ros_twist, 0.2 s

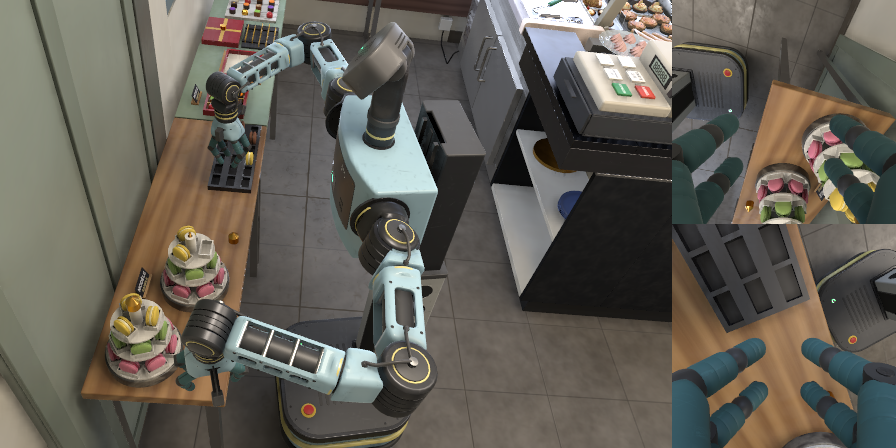R 349 -329 145, -6 5 -100, -85 52 7, 24, tips 19 -20 131, 19 20 131, -19 21 131, -19 -20 132. L 411 373 242, 2 -21 -98, 99 11 0, 63, tips 19 40 131, 19 -40 131, -19 -40 131, -19 40 131. Base. Camera 378 896 1203, -19 -66 -73, -98 16 11

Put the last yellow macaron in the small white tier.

right_twist: {linear: {x: -0.098, y: -0.235, z: -0.105}, angular: {x: -0.07, y: -0.15, z: 0.59}}
right_gripper: {position: 0.024}
right_thumb: {thumb_x: 0.000, thumb_y: 0.000, thumb_z: 0.000}
right_index: {index_x: 0.000, index_y: 0.000, index_z: 0.000}
right_middle: {middle_x: 0.000, middle_y: 0.000, middle_z: 0.000}
right_ring: {ring_x: 0.000, ring_y: 0.000, ring_z: 0.000}
left_twist: {linear: {x: 0.000, y: 0.000, z: 0.000}, angular: {x: 0.00, y: 0.00, z: 0.00}}
left_gripper: {position: 0.063}
left_thumb: {thumb_x: 0.000, thumb_y: 0.000, thumb_z: 0.000}
left_index: {index_x: 0.000, index_y: 0.000, index_z: 0.000}
left_middle: {middle_x: 0.000, middle_y: 0.000, middle_z: 0.000}
left_ring: {ring_x: 0.000, ring_y: 0.000, ring_z: 0.000}
cmd_vel: {linear: {x: 0.000, y: 0.000}, angular: {z: 0.00}}
